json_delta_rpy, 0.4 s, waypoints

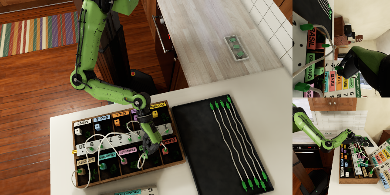R 489 -577 1097, -4 -73 -69, 98 -15 10, 0, tips 15 36 124, 17 59 125, 6 45 64, -10 42 56. Base. Camera 569 -699 1934, -21 37 -90, 89 45 -2

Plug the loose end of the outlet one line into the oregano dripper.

{"arm": {"position": {"x": -11.1, "y": -13.4, "z": -35.8}, "rotation": {"roll": 0.6, "pitch": 2.7, "yaw": 0.4}, "thumb": {"thumb_x": 1.7, "thumb_y": 16.6, "thumb_z": -5.8}, "index": {"index_x": 2.2, "index_y": -15.9, "index_z": -6.0}, "middle": {"middle_x": 0.0, "middle_y": 0.1, "middle_z": 0.0}, "ring": {"ring_x": 0.0, "ring_y": -0.8, "ring_z": 0.3}}}
